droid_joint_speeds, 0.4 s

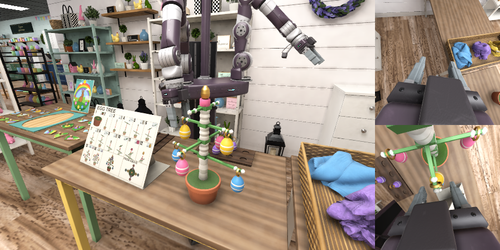R joints 23 21 20 107 20 27 -69, 429 -306 1034, 16 10 -98, 50 -87 -1, 60. L joints 48 -7 -2 143 -92 -18 75, 352 411 1224, 68 30 -67, 41 -91 1, 60. Torso joints 796. Base. Camera 1042 -483 1269, -88 29 -36, 32 95 -1

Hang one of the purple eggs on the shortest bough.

[0.10, -0.24, 0.10, 0.26, 0.28, -0.16, 0.03, 0.36, 0.00, 0.00, 0.00, 0.00, 0.00, 0.00, 0.00, 0.37, 0.000, 0.000, 0.000, 0.000]
